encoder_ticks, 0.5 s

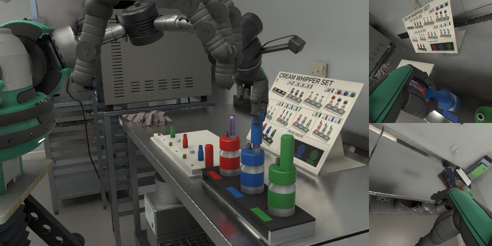R joints 122 96 -74 122 -91 100 -146, 339 -404 397, -1 0 -100, 98 -19 -1, 96, tips 15 -12 123, 21 106 124, 4 106 125, -13 107 122, -28 104 102. L joints 110 15 -108 75 79 -102 120, 562 104 229, 0 0 -100, -41 -91 0, 18, tips 14 -29 124, 23 -62 125, 5 -63 125, -10 -43 56, -22 -42 51. Torso joints 348. Base. Camera 351 -692 426, 5 97 -25, 100 -6 -3
3431,3139,1201,3431,1015,3188,386,96,15,-12,123,21,106,124,4,106,125,-13,107,122,-28,104,102,3303,2218,824,2897,2945,883,3412,18,14,-29,124,23,-62,125,5,-63,125,-10,-43,56,-22,-42,51,348,0,0,2048

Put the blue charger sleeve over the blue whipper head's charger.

3431,3138,1201,3431,1015,3189,386,96,15,-12,123,21,106,124,4,106,125,-13,107,122,-28,104,102,3297,2220,820,2902,2942,890,3420,4,17,-53,115,21,-49,121,5,-51,120,-10,-43,56,-21,-41,51,348,0,0,2048
